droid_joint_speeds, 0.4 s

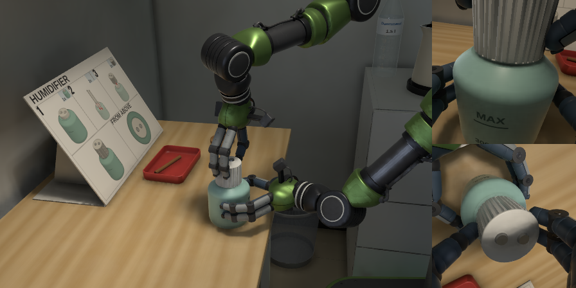R joints -39 28 57 -10 -105 -25, 507 120 125, 14 27 -95, 42 85 30, 49, tips 0 -33 145, 12 33 146, -12 34 147. L joints -5 -2 41 134 -56 -59, 508 124 55, 99 -4 -11, -4 -100 0, 82, tips 0 50 145, 12 -49 145, -12 -49 145. Torso joints 753. Base. Camera 475 941 589, 6 -89 -44, -100 -5 -4

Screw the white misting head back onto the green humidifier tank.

[-0.01, 0.01, -0.02, 0.77, 0.13, 2.08, 0.73, 0.000, 0.000, 0.000, 0.000, 0.000, 0.000, 0.000, 0.000, 0.000, 0.00, 0.00, 0.00, 0.00, 0.00, 0.00, 0.47, 0.000, 0.000, 0.000, 0.000, 0.000, 0.000, 0.000, 0.000, 0.000, 0.000, 0.000, 0.000, 0.000]
